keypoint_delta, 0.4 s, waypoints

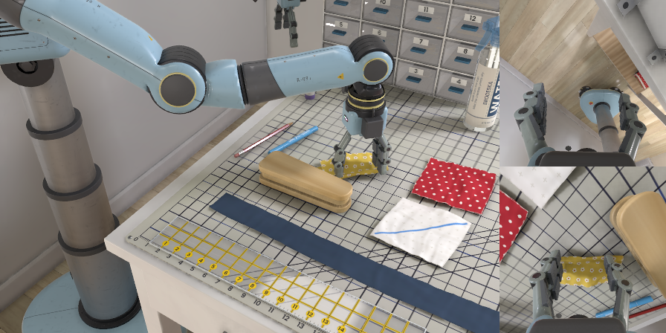R 182 646 811, 0 100 0, -98 0 -21, 67. L 78 634 1390, 0 100 0, 20 0 -98, 104. Camera 665, -3 61 79, 100 4 0

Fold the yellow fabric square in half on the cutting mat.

R500504500499501504501500496 L500500500
